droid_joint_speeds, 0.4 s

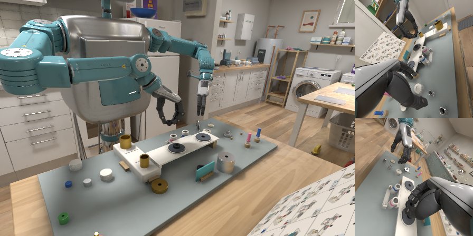R joints 80 29 -86 111 61 -56 27, 433 11 154, 1 3 -100, 52 86 3, 19, tips 15 28 124, 24 62 125, 6 62 125. L joints 52 79 -65 127 76 -44 -4, 384 257 122, 1 -1 -100, -64 77 -1, 66, tips 15 -6 125, 24 -87 126, 6 -87 126. Torso joints 372. Base. Camera 898 -439 436, -63 67 -39, 71 70 5

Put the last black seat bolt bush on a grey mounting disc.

[-0.02, -0.80, -0.04, -0.78, -0.44, -0.20, 0.67, 0.96, 0.000, 0.000, 0.000, 0.000, 0.000, 0.000, 0.000, 0.000, 0.000, 0.00, 0.00, 0.00, 0.00, 0.00, 0.00, 0.00, 0.31, 0.000, 0.000, 0.000, 0.000, 0.000, 0.000, 0.000, 0.000, 0.000, 0.000, 0.000, 0.000, 0.000]
